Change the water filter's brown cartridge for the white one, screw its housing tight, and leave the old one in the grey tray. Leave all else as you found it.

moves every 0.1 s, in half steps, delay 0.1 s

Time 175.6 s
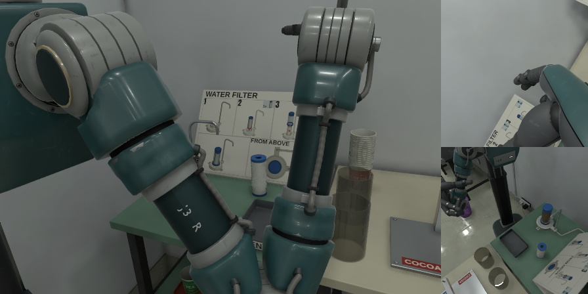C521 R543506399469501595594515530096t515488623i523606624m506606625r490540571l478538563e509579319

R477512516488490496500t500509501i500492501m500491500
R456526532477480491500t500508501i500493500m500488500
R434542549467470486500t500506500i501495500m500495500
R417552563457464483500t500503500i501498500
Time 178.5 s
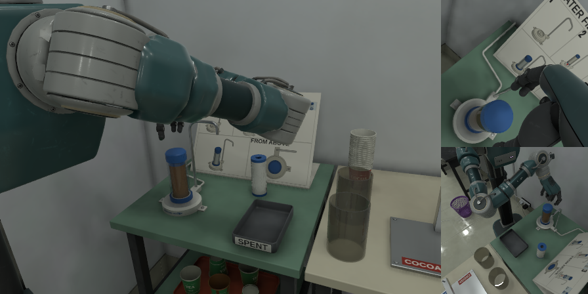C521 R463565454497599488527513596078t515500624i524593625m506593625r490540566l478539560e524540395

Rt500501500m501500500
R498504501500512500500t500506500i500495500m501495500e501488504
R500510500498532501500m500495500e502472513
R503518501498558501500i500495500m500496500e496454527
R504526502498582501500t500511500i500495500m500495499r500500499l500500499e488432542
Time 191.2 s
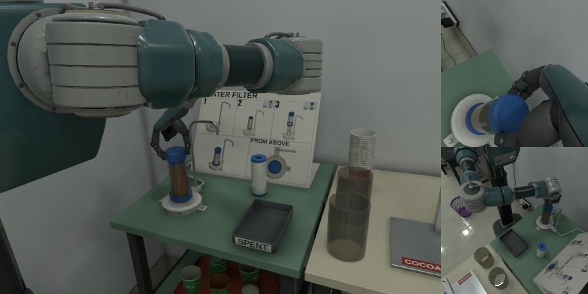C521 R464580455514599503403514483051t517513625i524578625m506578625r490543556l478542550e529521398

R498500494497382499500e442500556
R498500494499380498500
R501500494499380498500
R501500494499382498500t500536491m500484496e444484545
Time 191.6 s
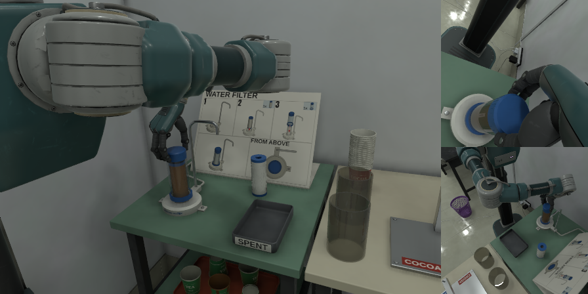C521 R464580455505599513451514414051t517513625i524578625m506578625r490543556l478542550e517520408

R502500496499382496500
R502500496501382497500e458478531
R501500497501392497500e472488519
R501500497501414497500e486506507
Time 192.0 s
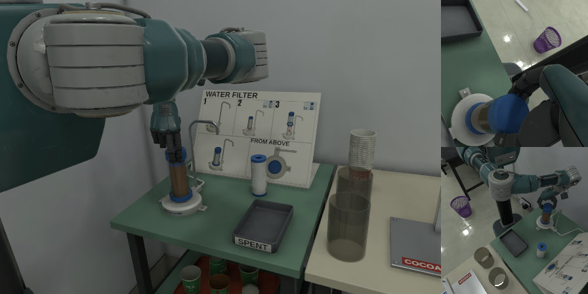C521 R465580455494599513532514406051t517513625i524578625m506578625r490543556l478542550e509516414

R501500497501444497500
R499500498501474497500
hold
hold
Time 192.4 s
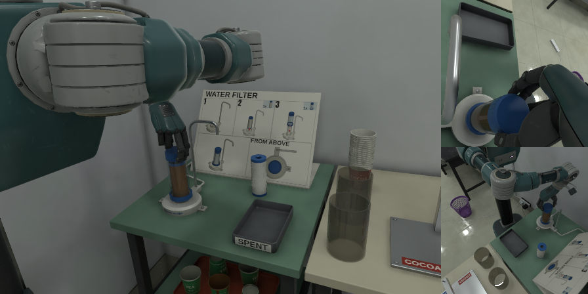C521 R465580455492599511555514418051t517513625i524578625m506578625r490543556l478542550e508516414

R498500497500504500500t499528494i498487498m500488497
R498500497500508500500t499510499i499496499m500496499
R498500497500512500500t500499500i500501500m500501500
R498500497502520499500t501499500i500501500m500501500
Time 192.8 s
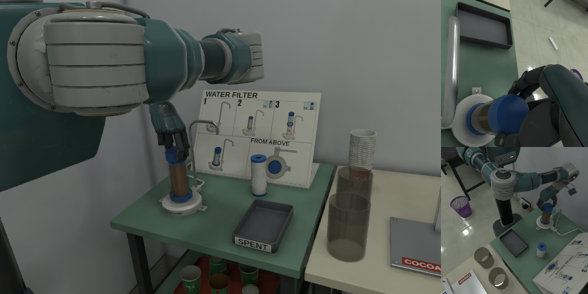C521 R465580455493599511551513415054t516511624i524579625m506579625r490543556l478542550e508517414

R498500497502542499500t501499500i500502500m500502500
R496500498500568500500t501499500i500502500m500502500
R496500498500592500500t500495500i500506500m500505500r500499501l500499501e517524486
R496500498500608500500t499494500i500507500m500506500r500499502l501497503
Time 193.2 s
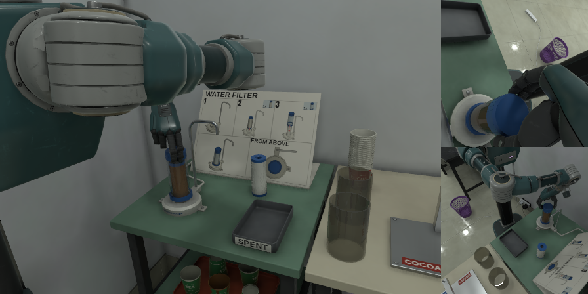C521 R464580455499599514506514401060t517508625i524583625m506582625r490543556l478542551e510521412

R494500499500616500500t499497500i500504500r500498506l500499504e539522469
R496500501500618500500t499500500r500499504l500499503
R496500501501618502500t499502500r500499507l501499505e554518454
R497500502501618502500r500499505l501499504
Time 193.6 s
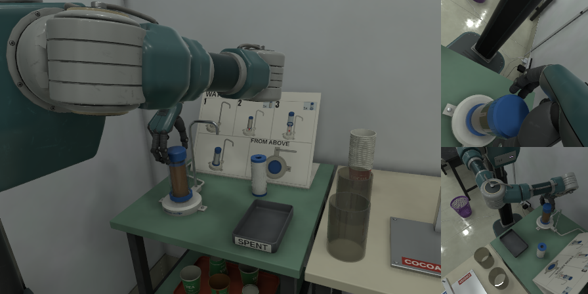C521 R464580455510599509428514432067t516505625i524587625m506587625r490541562l478539556e520526405

R498498504501618502500r500499503l501500504e557508445
R498498504501618502500r500500502
R498498504503612501500r500500501l500500501
R497498502503606501500
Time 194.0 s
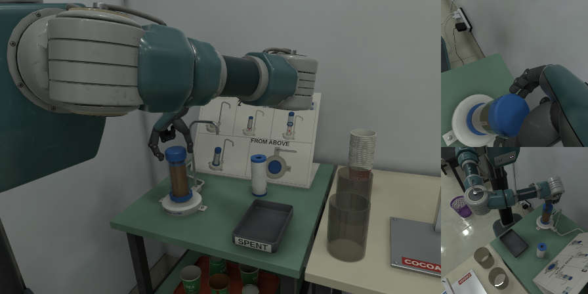C521 R464580455514599499401514502066t515506625i524587625m506587625r490540566l479539559e529527396

R498498504501600502500e531484464
R498498504501596502500e519494475
R498500501500594500500
R498500501500596500500
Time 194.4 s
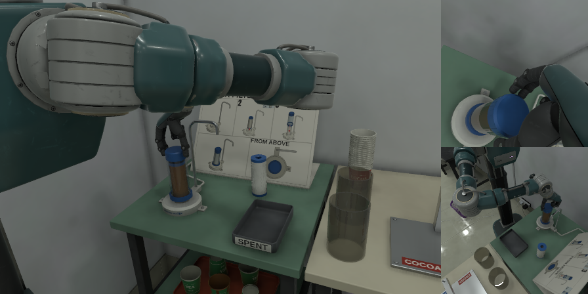C521 R464580455509599489435514574066t515506625i524587625m506587625r490540566l479539559e536525388

R501500502500598500500
R500498500500606500500
R500498500500614500500
R500500500500618500500
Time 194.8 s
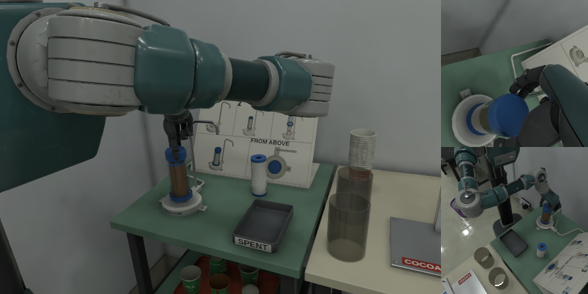C521 R465580456500599486496514599066t515506625i524587625m506587625r490540566l479539559e534528389

R500500500499618498500e445530551
R501500497497618499500e442514556
R499500496497618499500e446474563
R498502494496618498500e449434568
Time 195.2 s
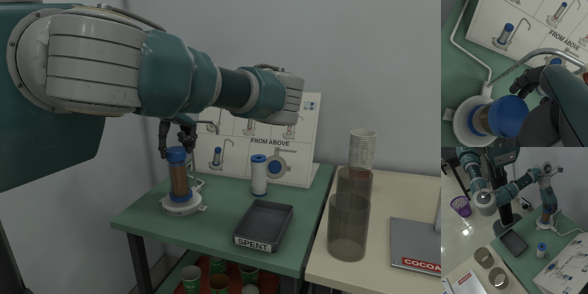C521 R465580456487599493580515558066t515506625i524587625m506587625r490540566l479539559e521532402

R498500494496618498500e448430562
R498498494498602497500e458464541
R498498494499578498500
R499500496497546499500e482508510
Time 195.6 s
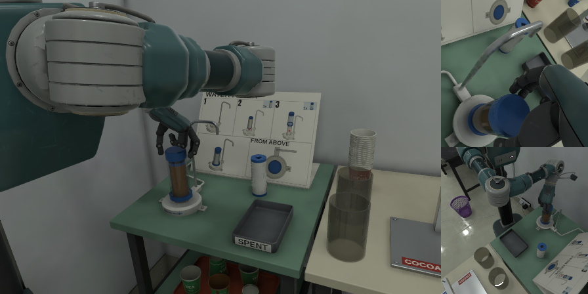C521 R465580455487599502599513494066t515506625i524587625m506587625r490540566l479539559e514523410

hold
hold
R498500497500500500500
hold
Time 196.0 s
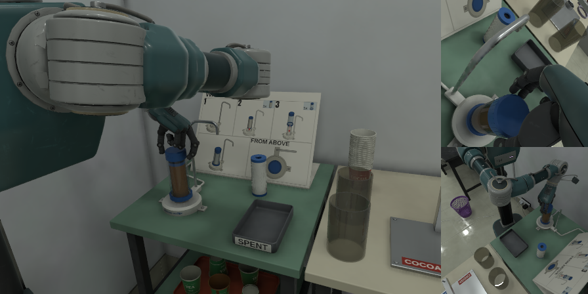C521 R465580455487599503597513480066t515506625i524587625m506587625r490540566l479539559e511524411

hold
R497498499500496500500t500501500i499498500m500498500
R497500499500494500500t500504500i499494500m500495500
R499500498500494500500m500495500
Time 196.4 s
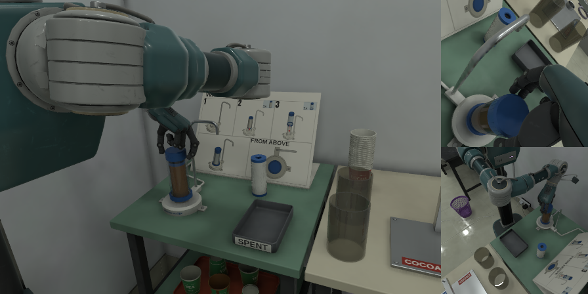C521 R465580455487599503597513482062t515507625i524584625m506585625r490540566l479539559e512524411

R499500498500492500500t500504500i500495500m500495500
R498498501500484500500t499504500i500495500m500495500
R498498501500476500500t499504500i500495500m500495500
R498498501500456500500t499500500i501500500m500499500e515476494
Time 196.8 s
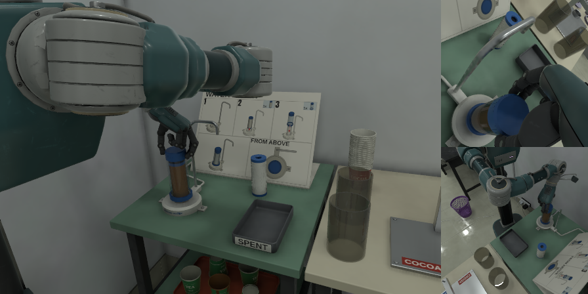C521 R465580455487599501599513491055t515510625i523580625m506580625r490540566l479539559e512524411

R497498502500432500500t501513499i500494500m500495499r500500499l500500499e526444492
R497498502502408499500t502526496i499488498m500489497r500500497l501500497e535436484
R497498502500392500500t503535492i498482497m500484495
R495498503500386500500m500483495r500500497l501501497
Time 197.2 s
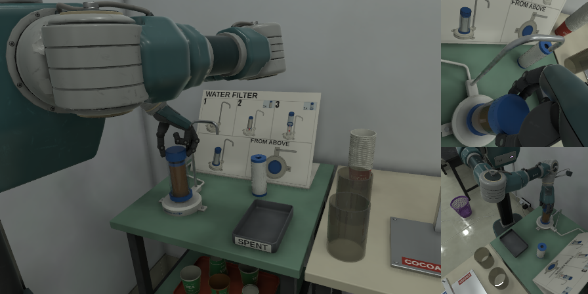C521 R465580455489599492583514554051t516513624i524579625m506579625r490540564l479539557e520512407

R495498503501384502500t502535491i498480496m500481495r500500497
R494498502501382502500m500482495r500500497l500500498
R494498502502384499500r500500497l500500498
R493498500502390499500
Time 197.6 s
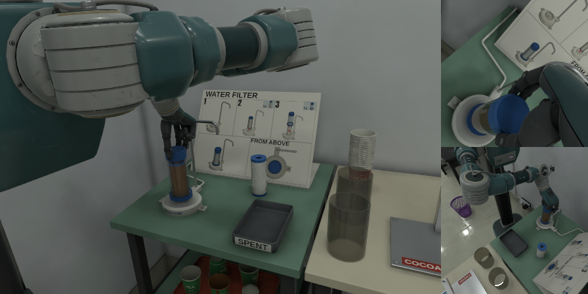C521 R465580456499599486512514598051t516513625i524579625m506578625r490540560l479540554e531508396

R493498500500398500500r500501497l500501498
R494498499500408500500
R494498499501416502500
R494498499500420500500r499501499l500501499
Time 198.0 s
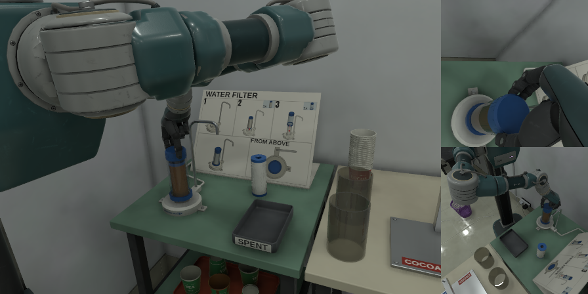C521 R464580456507599488452514586051t516513624i524579625m506578625r490541558l479541552e535505392

R496500498500422500500
R494500499500420500500e498536504
R495500496500420500500r500501499e493576504
R495500496499410498500e482592512
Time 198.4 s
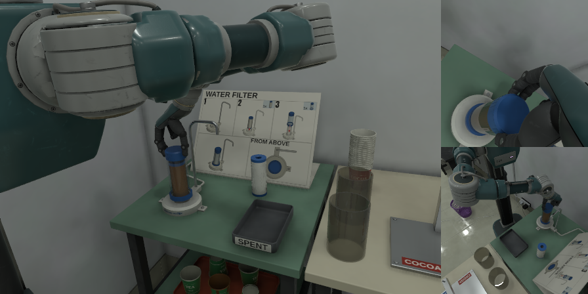C521 R464580455512599495408513538051t516513624i524578625m506578625r490542557l478542552e534513392

R497500495499396498500
R498500494499388498500
R498500494500384500500
R498500494500382500500e443498555
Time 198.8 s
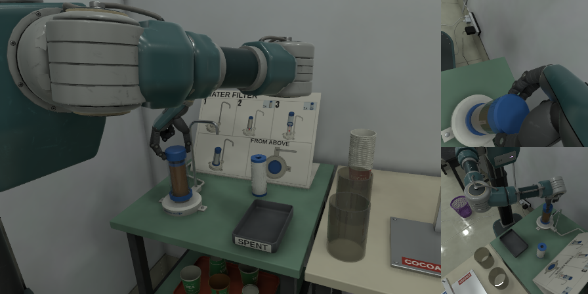C521 R464579455513599504406513470051t516513624i524578625m506578625r490542556l478542551e528521398

R500500493501382497500
R501500494501382497500
R501500494501382497500e448484540
R502500496501382497500
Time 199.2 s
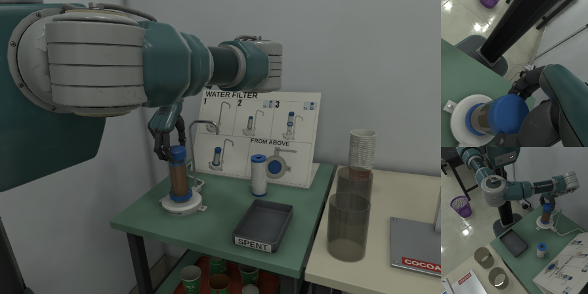C521 R464579455503599513473513405051t516512624i524578625m506577625r490542556l478542551e514520410

R503500498501382497500e461474529
R503500498501396497500
R502500499501416497500
R502500499502446499500
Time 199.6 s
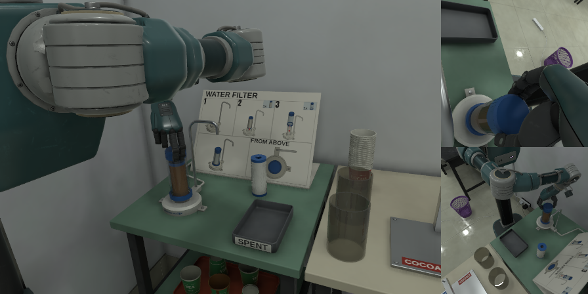C521 R465579455493599511546513412051t517512624i524578625m506577625r490542556l478542551e508515414

Rt499536491i498482497m500484496r500501499l500500499
R499500498502496499500
hold
Rt500535492i498483497
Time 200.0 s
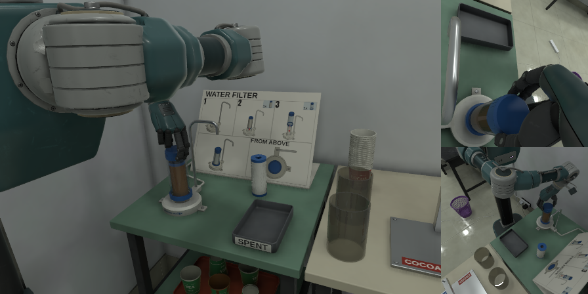C521 R465579455492599510555513417051t516512624i524578625m506577625r490543555l478542551e508514415

R499500498502502499500t499517498i499492499m500492498
R499500498502506499500t500499500i499500500m500499500
R498500497503510501500i500501500m500501500
R498500497503516501500t500499500i500502500m500502500
R499500498502532499500t500499500i500502500m500502500
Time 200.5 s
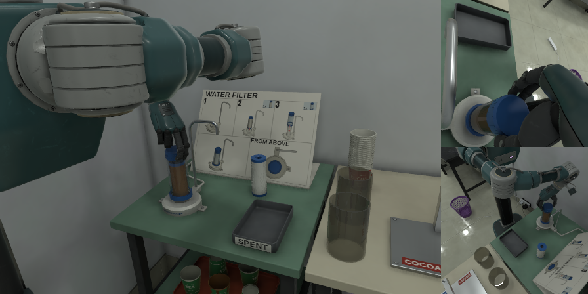C521 R465579454493599511550513415055t516509625i524579625m506579625r490543555l478542551e509515414

R497500499500556500500t500498500i500503500m500503500
R497500499500582500500t500494500i500507500m500507500r500499502l500500503
R496502498500604500500t500497500r500498506l500499503
R494500499500614500500t499499500r500499504l501498506e535522474
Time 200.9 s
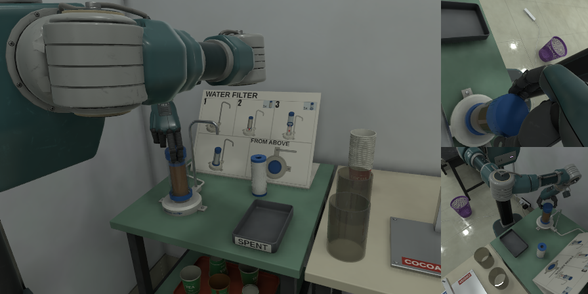C521 R464579454498599513514513402062t516506625i524583625m506583625r490543556l478541551e510519413

R494500499500618500500t499502500r500499506l501499503
R496498501501618502500r500499505l501498503
R497500502501618502500r500499505l501499503e557514449
R497500502500618500500r500500502
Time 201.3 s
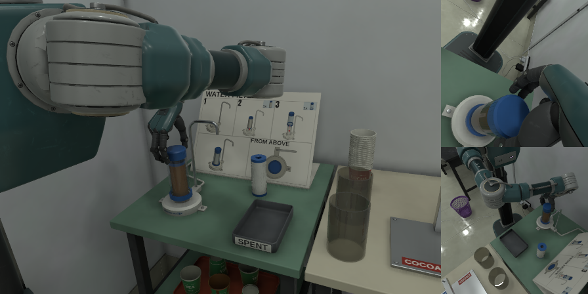C521 R464579455510599509426513434066t515506625i524587625m506586625r490540564l479539557e522524403

R497498502500618500500r500500501
R498498504503614501500l500500501e551494446
R498498504503608501500
R498498504503602501500
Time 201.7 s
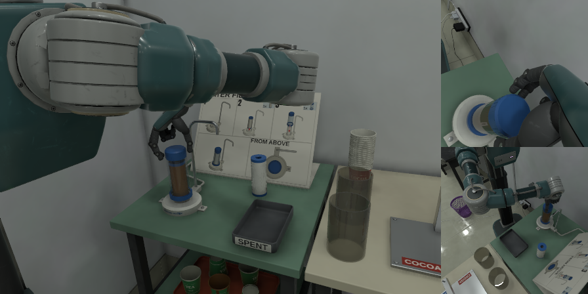C521 R464579455514599499401514504066t515506625i524587625m506586625r490540566l479539559e531524395

R497498502503596501500
R497498502501594502500e514496481
R499498503501594502500
R501500502500594500500
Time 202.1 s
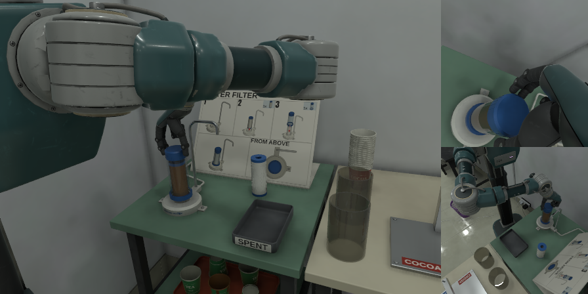C521 R464579455510599490429514570066t515506625i524587625m506586625r490540566l479539559e536521388

R500500500500598500500
R498500501500604500500
R500500500500610500500
R500500500500616500500e455524547
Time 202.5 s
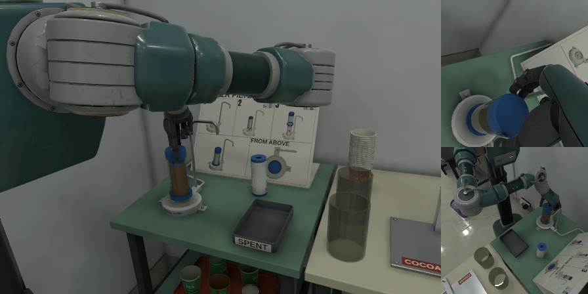C521 R465579456499599487505513599066t515506625i524587625m506586625r490540566l479539559e532527392

R501500497497618499500
R499500496497620499500e440512558
R498500494497618499500e442468564
R498500494496618498500e449428564
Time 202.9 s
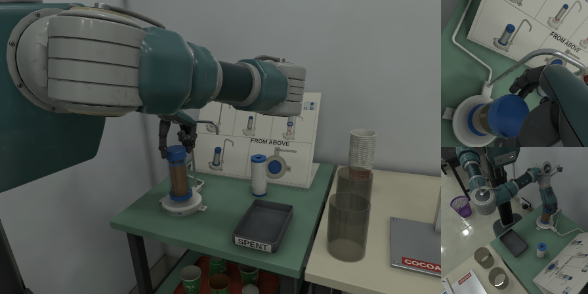C521 R465579455488599493579514559066t515506625i524587625m506586625r490540566l479539559e521527404

R499500496496612498500e450452551
R499498496496592498500
R498500494497566499500
R499500496499534498500e487508506
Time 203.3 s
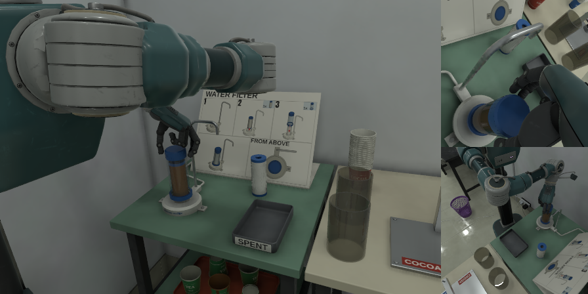C521 R465579455486599502598514489066t515506625i524587625m506586625r490540566l479539559e512524411

hold
R496498498500500500500
R496500498
Rt500503500i499496500m500496500
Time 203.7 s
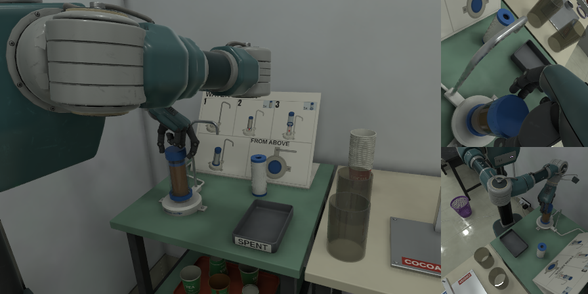C521 R465579455487599503597513480066t515506625i524587625m506586625r490540566l479539559e512524411

R499500498500496500500t500504500i499495500m500495500
R499500498500494500500t500504500i500495500m500495500
R500500500500492500500t500504500i500495500m500495500
R500500500500490500500t500504500i500495500m500495500
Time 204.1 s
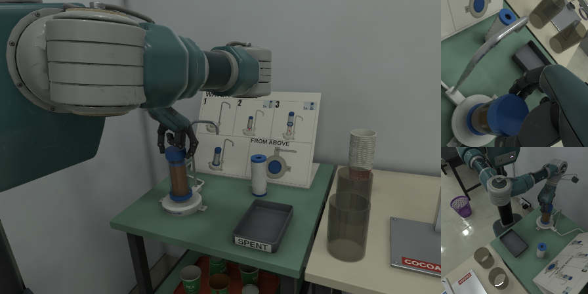C521 R465579455487599502598514483057t515510625i524582625m506581625r490540566l479539559e512523411

R499498498500484500500t500499500i500495500m500495500
R497498499500472500500t500501500i500499500m500499500
R497498502500450500500t500516498i499494499m500493498r500500498l500501499e515470494
R498498504500428500500t501529495i499487498m500487496r500500497l501500497e525442490
